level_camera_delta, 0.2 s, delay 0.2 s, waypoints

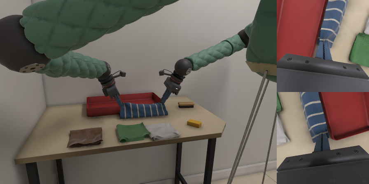R 136 339 1010, -45 89 11, -16 -20 97, 2. L -98 337 956, 36 89 29, 29 19 -94, 3. Base. Camera 417, 0 28 96, 100 0 0

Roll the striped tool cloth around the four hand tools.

R499500502500500500504 L500500502500500500497 B500500500
